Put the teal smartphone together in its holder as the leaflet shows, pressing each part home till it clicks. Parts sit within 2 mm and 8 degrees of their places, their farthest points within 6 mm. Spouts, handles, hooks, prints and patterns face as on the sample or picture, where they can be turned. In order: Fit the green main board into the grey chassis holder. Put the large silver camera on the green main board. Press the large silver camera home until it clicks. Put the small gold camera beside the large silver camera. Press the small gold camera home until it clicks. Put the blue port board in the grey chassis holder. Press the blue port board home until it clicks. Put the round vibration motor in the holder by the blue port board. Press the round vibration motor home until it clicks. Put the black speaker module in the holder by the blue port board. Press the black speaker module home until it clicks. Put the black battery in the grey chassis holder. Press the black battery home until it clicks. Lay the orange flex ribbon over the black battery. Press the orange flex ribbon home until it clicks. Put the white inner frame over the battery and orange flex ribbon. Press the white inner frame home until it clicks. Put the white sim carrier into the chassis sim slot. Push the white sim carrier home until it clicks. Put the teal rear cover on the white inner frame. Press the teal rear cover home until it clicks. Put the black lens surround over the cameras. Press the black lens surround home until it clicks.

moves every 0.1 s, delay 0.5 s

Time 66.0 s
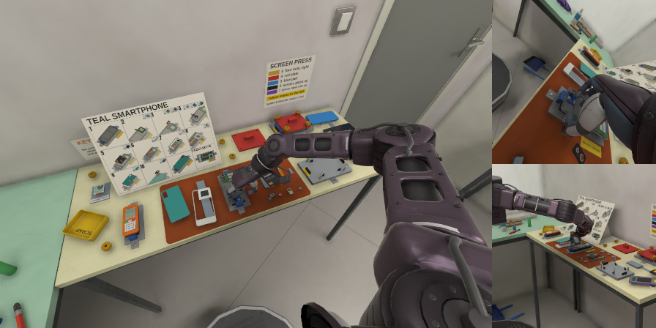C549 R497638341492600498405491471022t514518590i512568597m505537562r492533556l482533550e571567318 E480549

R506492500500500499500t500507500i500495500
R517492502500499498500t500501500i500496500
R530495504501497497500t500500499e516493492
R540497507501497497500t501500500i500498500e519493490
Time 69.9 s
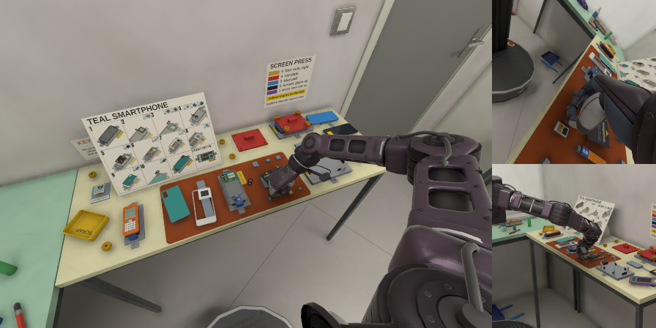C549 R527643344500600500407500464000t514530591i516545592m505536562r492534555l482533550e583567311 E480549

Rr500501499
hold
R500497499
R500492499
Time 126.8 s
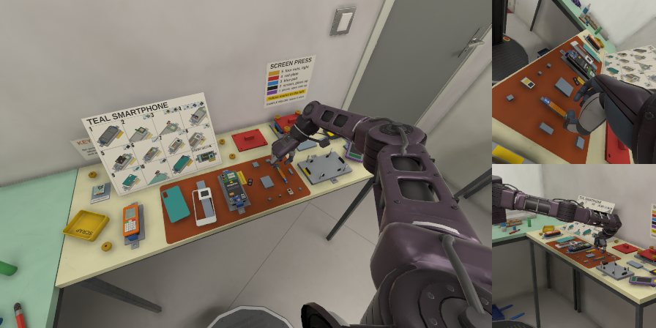C549 R530635368500600500407500464010t514523590i515555591m505536563r491534556l482533550e567568320 E480549

hold
hold
hold
hold
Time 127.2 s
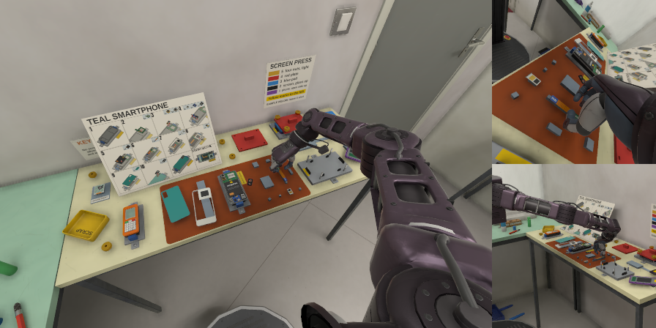C549 R530641367500600500407500464010t514523590i515555591m505536563r491534556l482533550e567572319 E480549

Rt500505500i500495500
hold
hold
Ri501495500
Ri501495500
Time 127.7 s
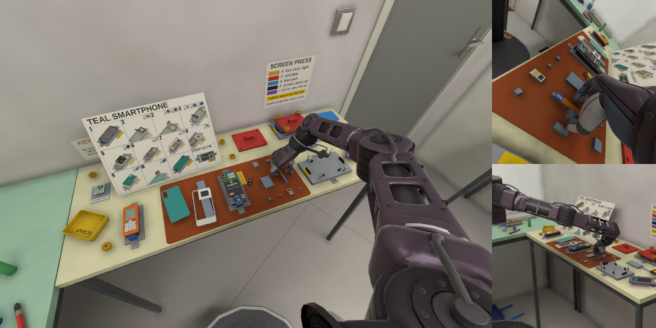C549 R530644366500600500407500464010t514523590i515555591m505536563r491534556l482533550e566574319 E480549

Rt500501500
Rt500496500i500495500
Ri500495500
Rt501501499i500499499m500500499r500500499
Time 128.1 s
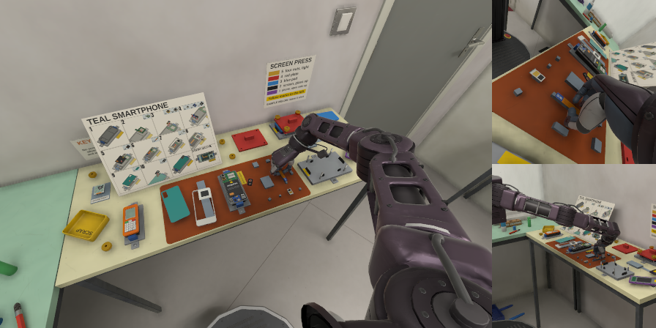C549 R530644366500600500407500464002t514528590i515550592m505536563r491534556l482533550e566574319 E480549

Rt501505499i501499498m500500498r500500498l500500498
Rt500504501i500499500m500501500r501500500l500500501
Rt500499500i500498500l500500501
Rt500501499i500497499m500500499r500500499l500500499
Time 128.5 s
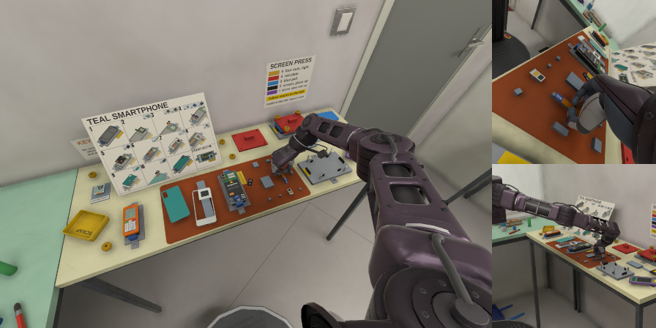C549 R530644366500600500407500464001t514527590i516545592m505536563r491534556l482533550e566574319 E480549

Rm500500497r499500497
Rt501504499i501496498
Rm500500497r500500498l500500498
Rm500500497r500501498
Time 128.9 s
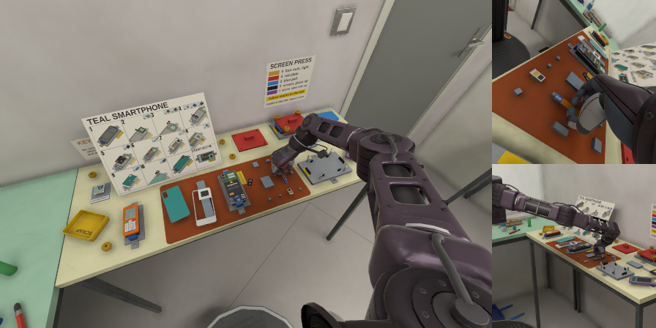C549 R530644366500600500407500464000t515528591i516545592m505537562r492534555l482533550e566574319 E480549

Rl501501498
R500496499
R499491499
R498482498
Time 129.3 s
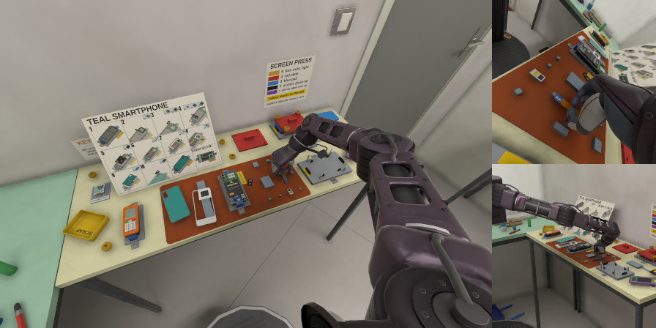C549 R530644366500600500407500464000t515527591i516543591m505537559r491534553l482533548e566574319 E480549

R494477496
R479481490e508485500
R463489483
R453495479
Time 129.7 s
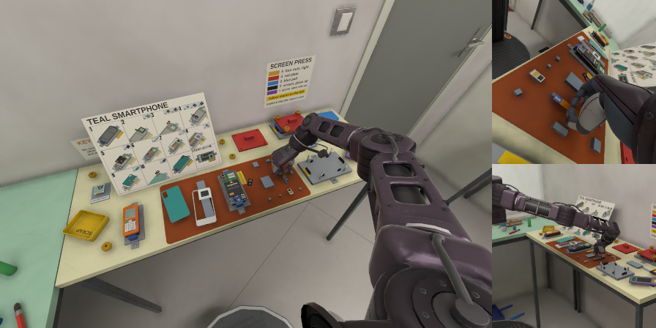C549 R530643366500600500407500464000t515527591i516543591m505537557r492535551l482534546e566573319 E480549

R450498477
R450499477e488498506
R450499477e485497507
R454499479e482498508
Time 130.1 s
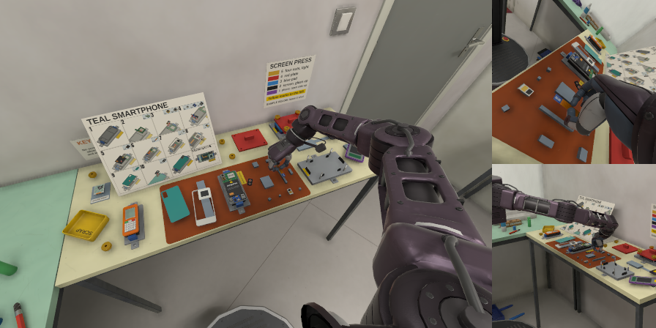C549 R524635364500600500407500464000t515527591i516543591m505537557r492535551l483534546e569568319 E480549

R459501481
R472503487
R485506492
R494505497
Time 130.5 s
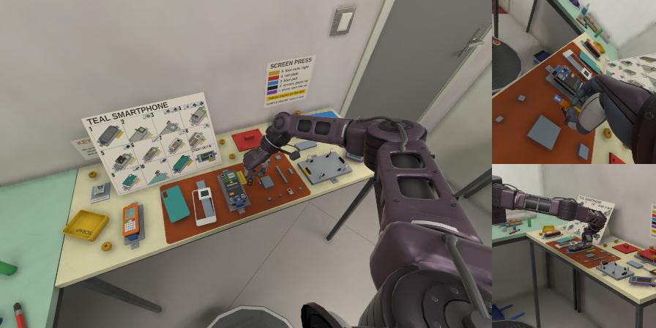C549 R501635354500600500407500464000t515527591i516543591m505537557r492535551l483534546e565566321 E480549

hold
hold
hold
hold
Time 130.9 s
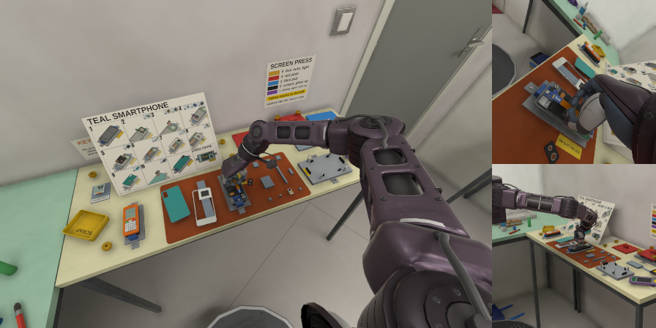C549 R490636348500600500407500464000t515527591i516543591m505537557r492535551l483534546e560567323 E480549

R499501498500501500500
R498504498500502500500
R498505499
R499504499
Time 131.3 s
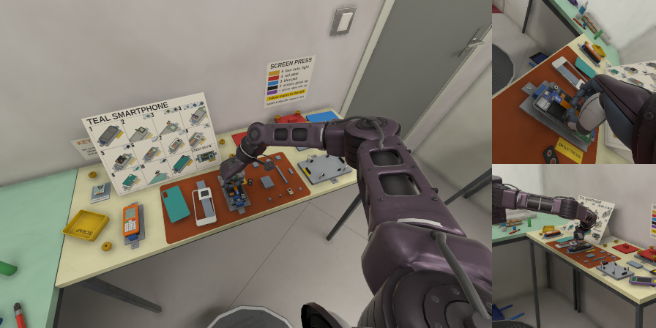C549 R489637348500600500407500464000t515527591i516543591m505537557r492535551l483534546e558568323 E480549

R500502499
hold
hold
Rt500503498r500500499l500500499
Rt500501499i500501499m500500501r500500501l500500501
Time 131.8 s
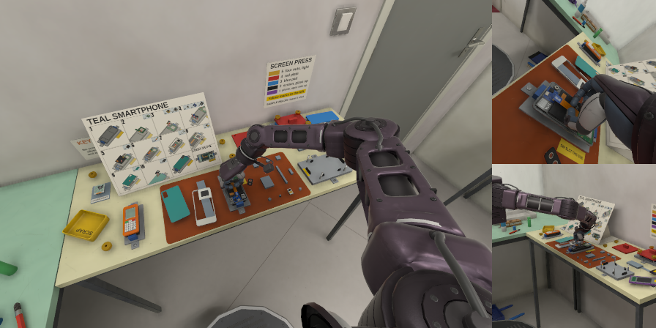C549 R488638348500600500406500466000t515527591i516543591m505537557r492535551l483534546e558568323 E480549

Rt500496500i499510500m500500504r500499502l500499502
R499498499t500492500i498515500m500500505r500498503l500499503
R499496499t500491500i498514500m500500505r500499503l500499503
R499493499
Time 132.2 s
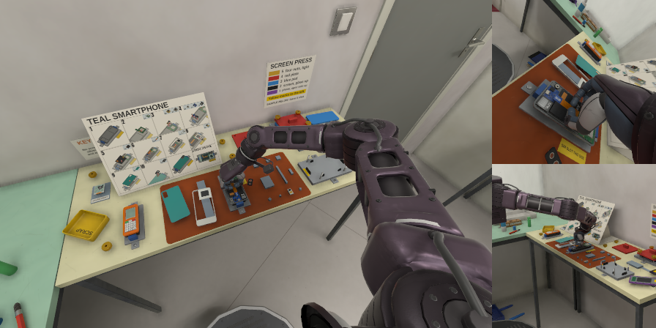C549 R489639348500600500406500466000t515528591i516543592m505537557r492535551l483534546e558569323 E480549

R500492499
R500492499t499500500r500501501
R500494499
hold
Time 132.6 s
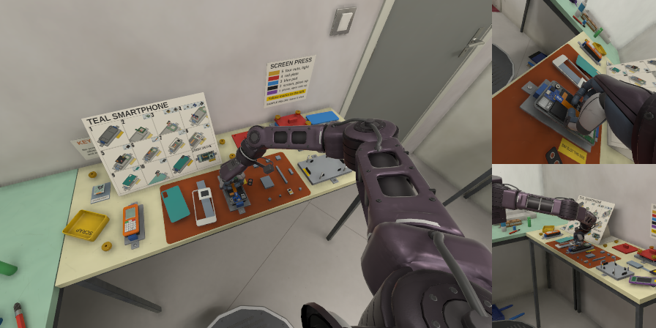C549 R489639348500600500406500466006t514525591i516551592m505537560r492534553l482533548e558569323 E480549

R499499499
hold
Rt501500500
hold
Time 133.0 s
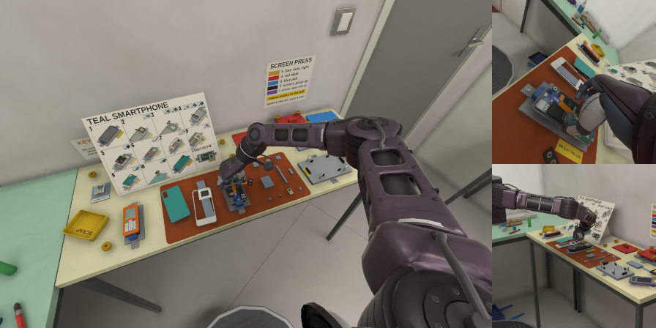C549 R489636348500600500406500466016t514519590i514559591m505537563r492533555l482533550e559567323 E480549

hold
hold
R504501501500503502500
R508503502500506503500
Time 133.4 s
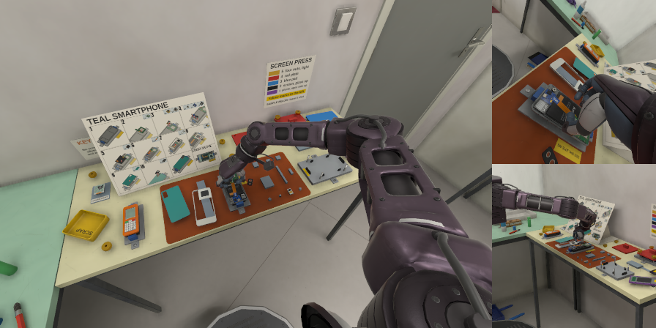C549 R488636348500600500406500466015t513520590i514559591m505537563r492534555l482533550e559567323 E480549

R512505503499509505500
R512506504499509505500
R508507502499506504500
R502507500
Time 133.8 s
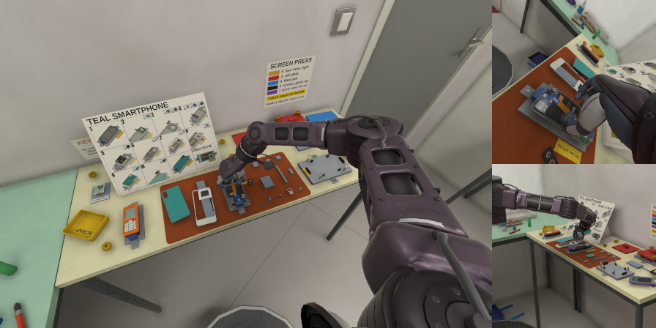C549 R489636348500600500406500466015t514520590i514559591m505537563r492534555l482533550e559567323 E480549

hold
R499501500500498500500
R499501501500486499500e486502505
R498501502500475499500i499501501
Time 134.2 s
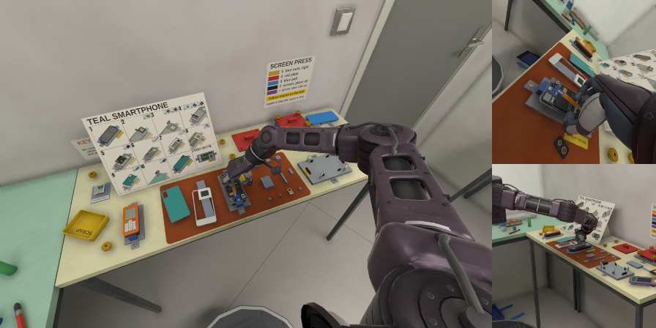C549 R493638350492600499403492478015t514520590i514559591m505537563r492534555l482533550e565570320 E480549

R497501502500481500500
R498502501500492500500
R500505499i499501502
R500508499
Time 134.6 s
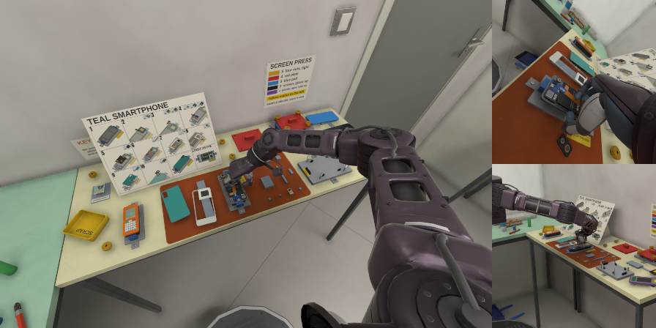C549 R493639350492600498403492475015t514520590i514559591m505537563r492534555l482533550e565571320 E480549

R500511499
R501513499i499502503
R501513500i499503504
Ri499503505
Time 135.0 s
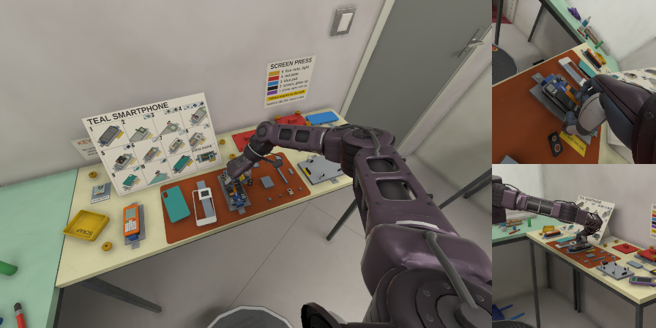C549 R493640351492600497411492455015t514520590i514559590m505537563r492534555l482533550e558573322 E480549

Rt499499502
Ri498504506
Rt499498502
R501509499i498504507
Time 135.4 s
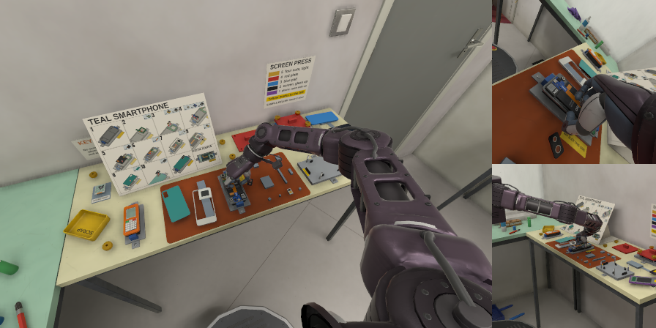C548 R492641352492600497411491455014t514520589i514558589m505537563r492534555l482533550e557574323 E480549

R501506500t499498502i498505507
R501500500t499498502i498506507
R501495500
R500493499t500501500i498506505
R498493499t501501499i499505502
R499495499i501499498
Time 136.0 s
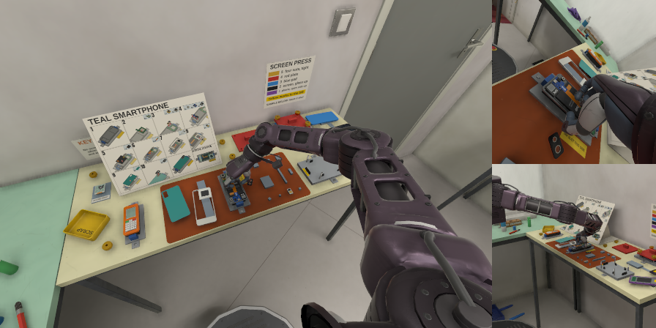C548 R492640351492600496411491455015t514519591i514558590m505537563r492534555l482533550e558574323 E480549

R500497499i501496495
hold
hold
R497496497i500499499e500494502
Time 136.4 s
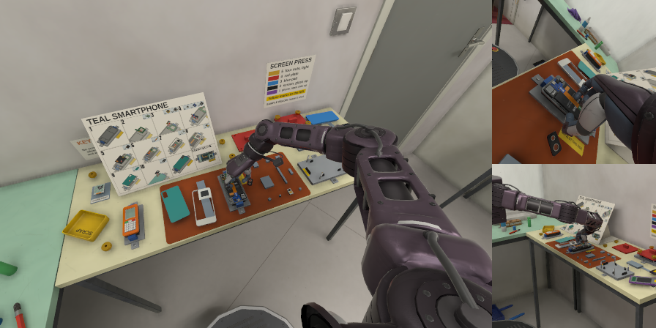C549 R493638350493600496411492455019t513519592i513564597m505537563r492534555l482533550e559572322 E480549

R492493494501501499500
R482492488501503499500
R473493482501505498500
R465494476501507497500
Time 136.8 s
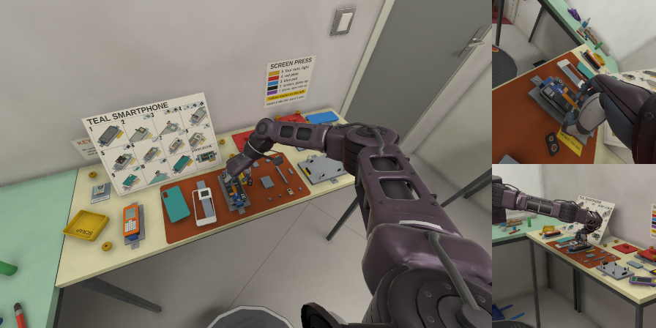C549 R493637351493600497411492455016t514519591i514560592m505537563r492534555l482533550e559572322 E480549

R460495474502507497500e482489507
R462496475501507497500e480486507
R467496478501506498500e478486507
R477497484501504498500e485490504
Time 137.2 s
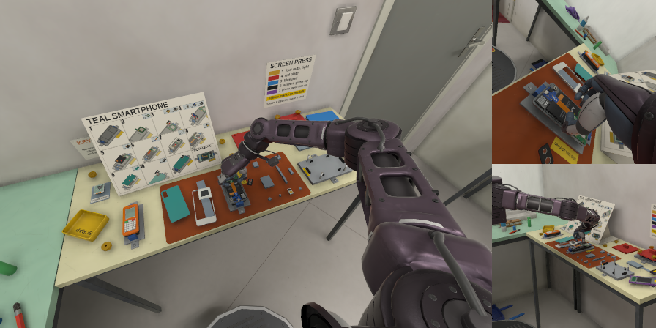C549 R488634347494600497410494457016t514520591i514560592m505537563r492534555l482533550e559569323 E480549

R486498490500503499500e490496502
R493499494
hold
hold
